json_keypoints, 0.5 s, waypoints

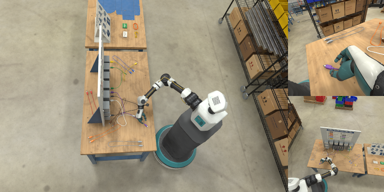R 336 -360 47, -13 68 -72, 98 19 0, 16, tips 15 25 125, 15 69 125, 7 44 74, -10 40 66, -21 39 59. Base. Camera 954 41 1968, -37 -29 -88, -77 62 12
{"arm": {"points": [352.2, -441.8, 133.3, 318.4, -363.4, 47.2, 353.8, -356.4, 47.2], "thumb": [15.4, 25.1, 124.7], "index": [14.8, 68.8, 125.4], "middle": [6.6, 43.6, 73.9], "ring": [-9.6, 40.0, 65.8], "little": [-21.0, 38.9, 59.4]}, "base": [0.0, 0.0, 0.000]}

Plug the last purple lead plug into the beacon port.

{"arm": {"points": [350.4, -414.2, 100.9, 317.4, -335.8, 14.4, 352.5, -329.1, 14.4], "thumb": [15.4, 24.8, 124.3], "index": [14.8, 68.8, 124.7], "middle": [5.7, 43.5, 73.7], "ring": [-9.6, 40.1, 65.6], "little": [-20.7, 39.0, 59.5]}}
